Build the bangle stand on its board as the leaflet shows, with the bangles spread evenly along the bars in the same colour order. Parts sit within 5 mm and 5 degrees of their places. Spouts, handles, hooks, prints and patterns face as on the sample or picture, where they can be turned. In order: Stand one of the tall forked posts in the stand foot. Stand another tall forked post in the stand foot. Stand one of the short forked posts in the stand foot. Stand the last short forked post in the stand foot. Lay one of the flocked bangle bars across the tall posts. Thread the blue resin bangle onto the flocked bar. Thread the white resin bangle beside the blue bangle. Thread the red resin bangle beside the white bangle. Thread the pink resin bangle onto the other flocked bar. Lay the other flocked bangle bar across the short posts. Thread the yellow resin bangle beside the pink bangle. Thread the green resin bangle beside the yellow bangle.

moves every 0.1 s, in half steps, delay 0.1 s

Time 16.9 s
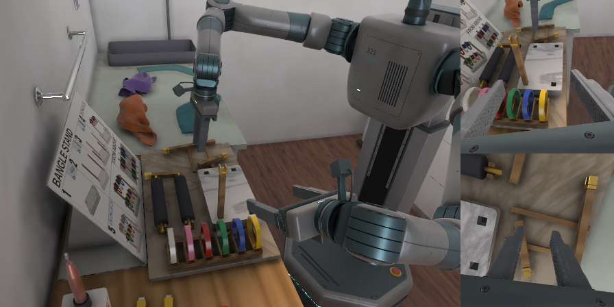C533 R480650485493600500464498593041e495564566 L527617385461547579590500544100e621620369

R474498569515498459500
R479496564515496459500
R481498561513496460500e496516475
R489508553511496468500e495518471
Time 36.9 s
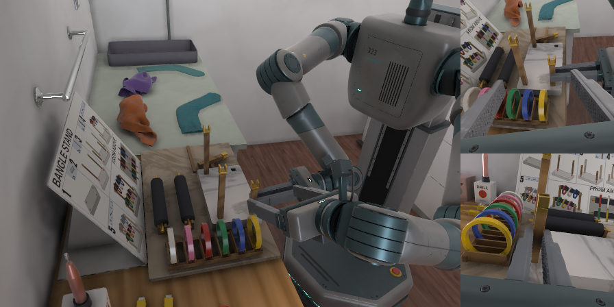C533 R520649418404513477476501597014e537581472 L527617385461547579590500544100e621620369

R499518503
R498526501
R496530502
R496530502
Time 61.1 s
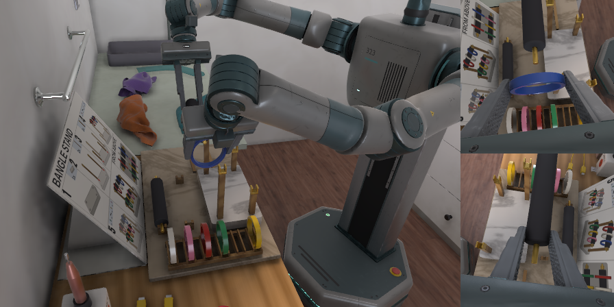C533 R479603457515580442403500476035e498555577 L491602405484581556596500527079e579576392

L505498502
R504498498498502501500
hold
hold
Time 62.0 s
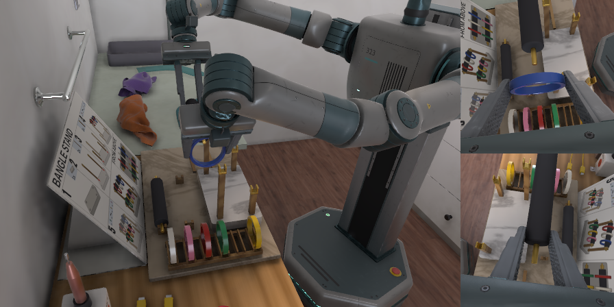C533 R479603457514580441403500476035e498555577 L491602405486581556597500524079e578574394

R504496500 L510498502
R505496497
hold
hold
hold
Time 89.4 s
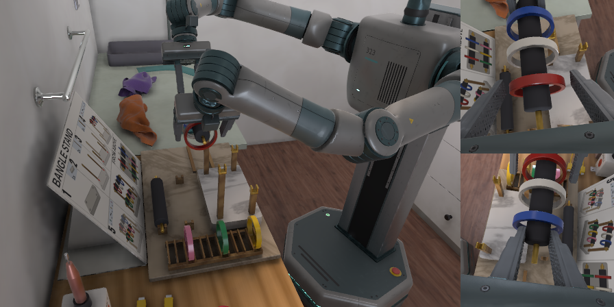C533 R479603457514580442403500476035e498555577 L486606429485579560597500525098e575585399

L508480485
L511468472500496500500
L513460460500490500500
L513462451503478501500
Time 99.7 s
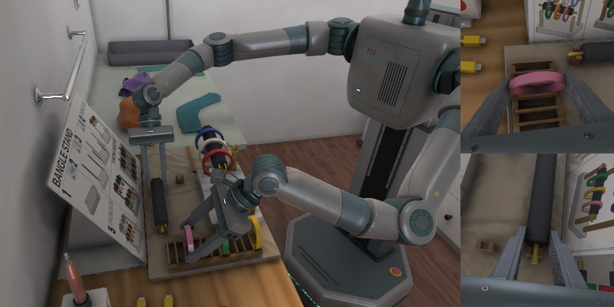C533 R453662445515580442403500476035e495590550 L480657387436577498476483596079e604633388

R511446504 L506450499500502500500
R520424508 L510434497498508501500
R533400517 L523430493497520504500
R547384523 L534440487497532504500
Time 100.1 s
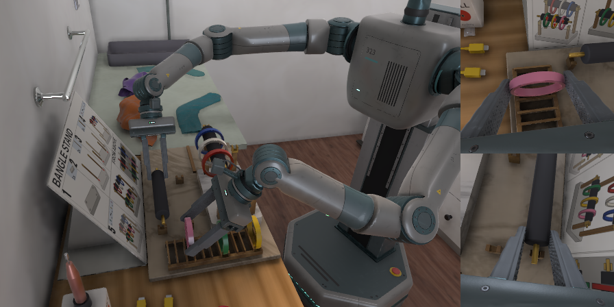C533 R454653446514580442403500476035e494584552 L481649387436577499479483596079e603630387

R554376527 L544448485497540504500
R558376527 L546450484496544502500
R556376528e507432550 L548444494496546502500
R559376528e510430546 L549438504496546502500
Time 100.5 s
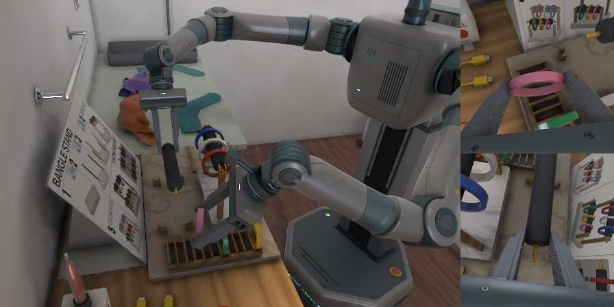C533 R463632450514580442403500476035e494572563 L488639384436576513503485599079e608625379

R567380531 L550424520496544504500
R581390531 L551412535496544504500e499464480
R595408533 L553402547495544503500
R610428532 L555396555496546502500
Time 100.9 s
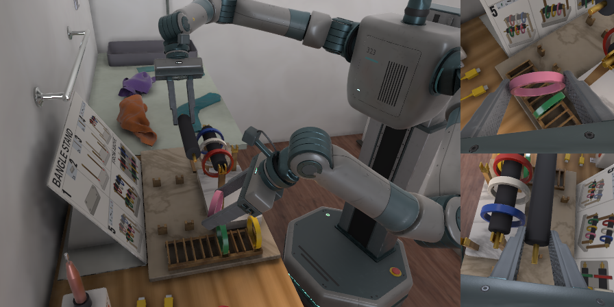C533 R475612456514580442403500476035e496559573 L496626388439575528530489595079e612618374

R621448531e518464549 L557394559496546502500
R627464530e518466545 L557396559496546502500
R620480529 L553406556496546502500
R607494525499500498500 L550422551496544502500
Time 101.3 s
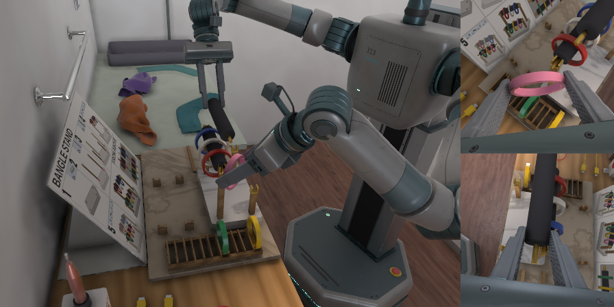C533 R496603461514580442403500476035e500552584 L506608398448575541555492583079e610610371

R579502519 L545442545496544502500
R553504511 L542460539495544503500e487468500
R528502506 L538476535496546504500e493464495
L536490531496546504500e498466492
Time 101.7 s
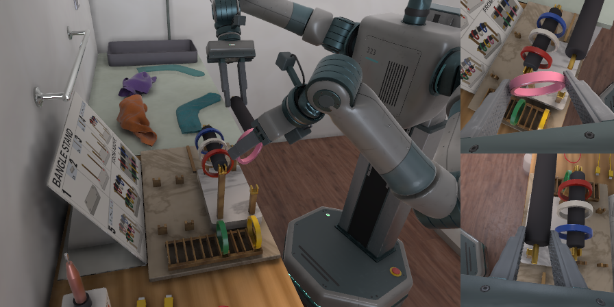C533 R509603464514580442403500476035e502549588 L514598406460576552576495565079e606602371

L535502525496544502500e502464490
L533512521496544502500e501470493
L530520519496542502500e502474495
L526524516497540504500e496478497
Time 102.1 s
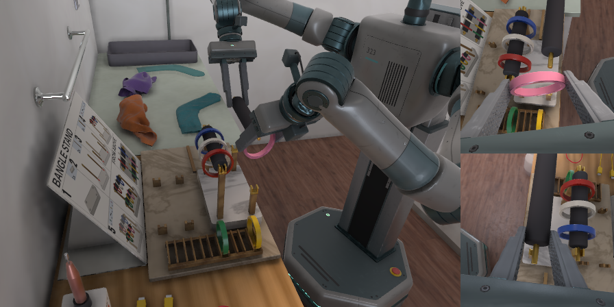C533 R510604464514580442403500476035e502549589 L519599411474576559591498542079e607596369

L520522512496532502500e497480499
L515516508498522501500e497484499
hold
hold
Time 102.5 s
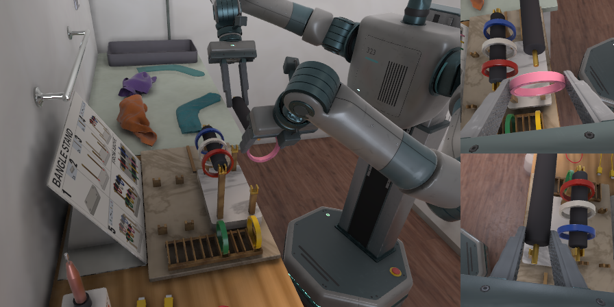C533 R509604464514580442403500476035e502549589 L522603413485577562597500525079e607592368

hold
L502498499498500501500
hold
L503498501
L504498503
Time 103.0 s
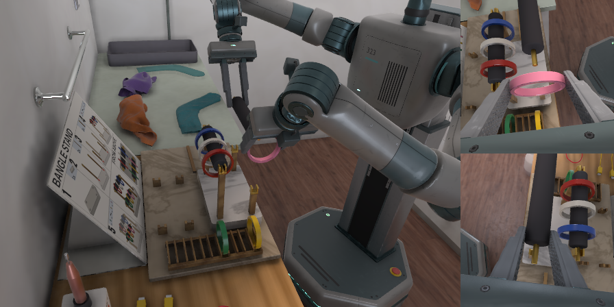C533 R510604464514580442403500476035e502549589 L522603413485577561597500524079e607592368

L501498511
L498498523
L490498547
L486498570
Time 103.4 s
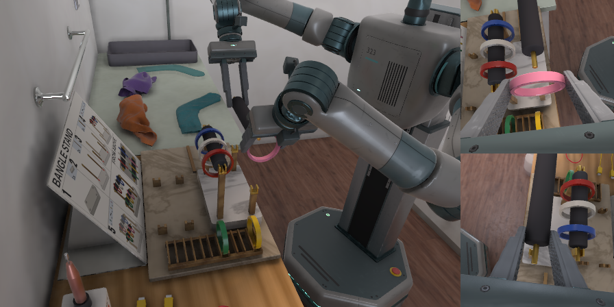C533 R510604464514580442403500476035e502549589 L522603414485578561597500524079e607592368

L480500593498502501500
L478502607
L476502613
L476502613
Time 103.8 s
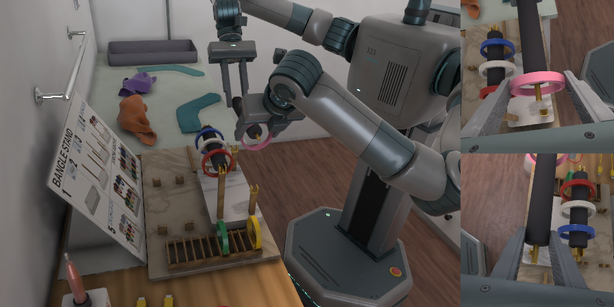C533 R510604464514580442403500476035e502549589 L518603429485578561597500523079e601593372

L476502613
L477504610
L479502600
L482502585
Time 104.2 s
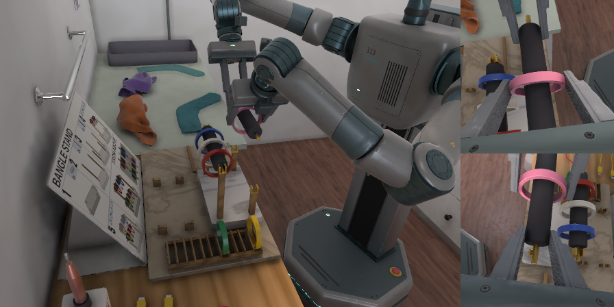C533 R509604464514580442403500476035e502549589 L513604449485578560597500523079e592593380

L489506559
L495508534
L500506513
L502502504
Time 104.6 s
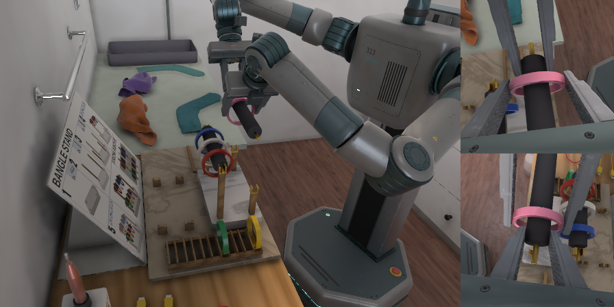C533 R509604465514580442403500476035e502549589 L510606461485578561597500523079e587594385

R504498498
hold
hold
L504498498500500500519
hold
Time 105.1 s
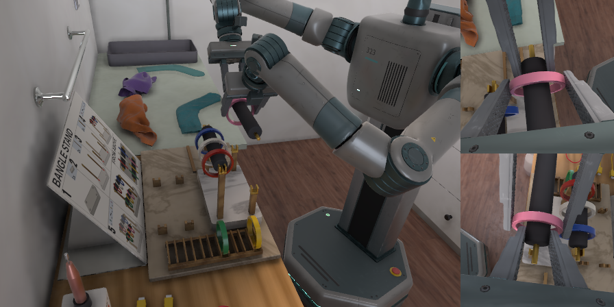C533 R509604464514580442403500476035e502549589 L510606462485578561597500523079e586594386

hold
hold
hold
L504490494
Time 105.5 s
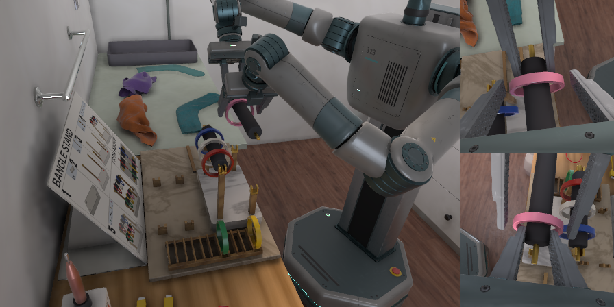C533 R509604464514580442403500476035e502549589 L510606462485578561597500523098e586594386

L506480486
L512462471500496500500
L520446461500490500500
L529434456501478497500
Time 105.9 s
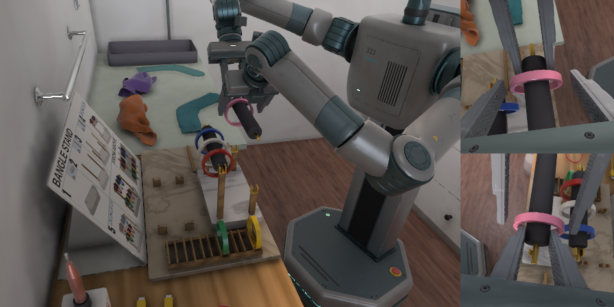C533 R509604464514580442403500476035e502549589 L511604459485578561597500524098e587593385

L538432456501468497500
L545434455501460497500
L546438454501458497500
L547452452501456497500
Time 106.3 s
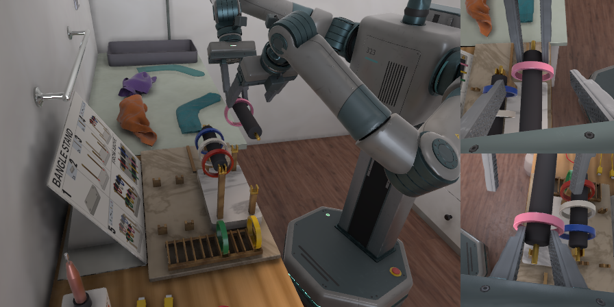C533 R509604464515580442403500476035e502549589 L516592452476578557592499540098e594586377

L549466451501456497500
L551492445501456497500
L553514440502458495500e570516456
L554544435502458495500
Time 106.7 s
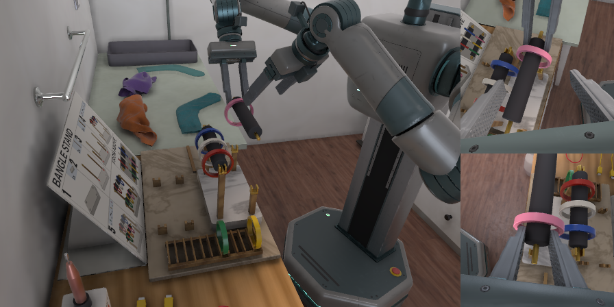C533 R509604464515580442403500476035e502549589 L524586443462578549577498564098e605583368

L555568432502456495500
L558584428501456497500
L560590427501456497500
L559592426500458496500
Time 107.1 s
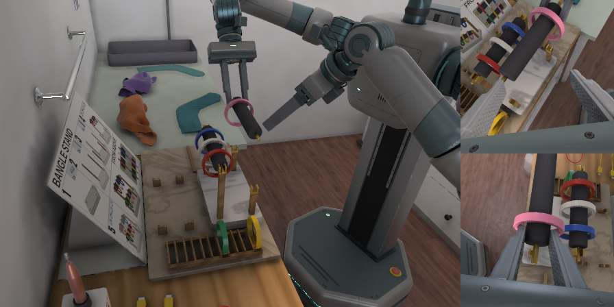C533 R509604464515580442403500476035e502549589 L534596431452579538557495582098e621589360

L559592426500456496500
L551590427500456496500
L542588432500456496500
L520586438500456496500
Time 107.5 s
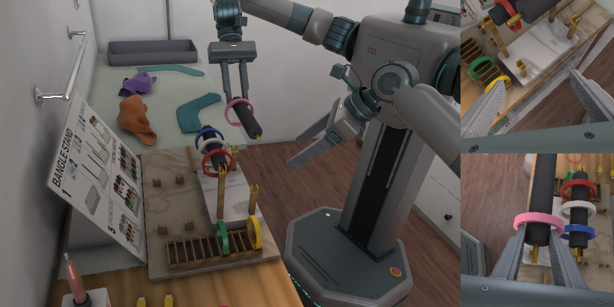C533 R510604464514580442403500476035e502549589 L544613417445580524533494594098e640598355

L498582443500456496500
L472578449500456496500
L451572455499456498500
L434568462499456498500
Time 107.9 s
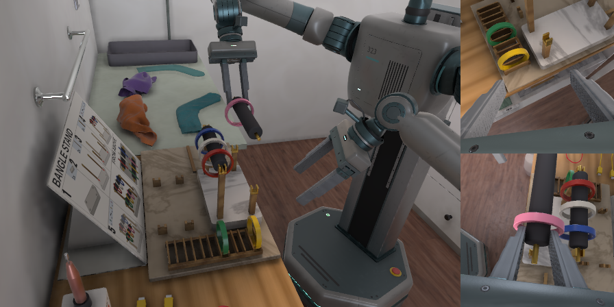C533 R510604464514580442403500476035e502549589 L544628406442581509506493600098e648605355

L429566466499458498500
L433562473499466498500
L444558481499476498503
L461546489
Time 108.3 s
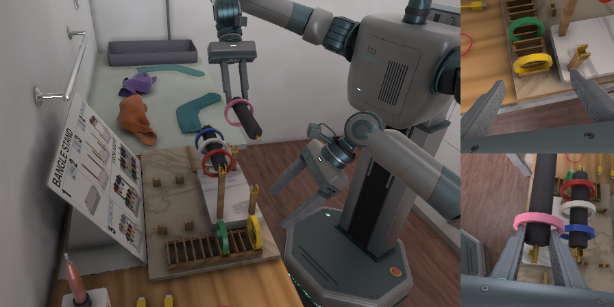C533 R509604464514580442403500476035e502549589 L532640400443582495481493598098e638613360

L474532493
L487516497
hold
hold
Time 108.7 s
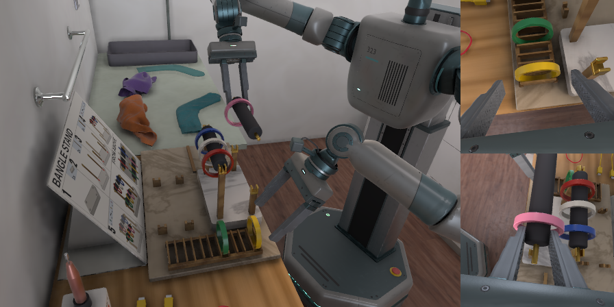C533 R510604464514580442403500476035e502549589 L526647398444583492475493597101e634617362

hold
L496506500500500500496
L486518498500500500492e490504503
L476534497
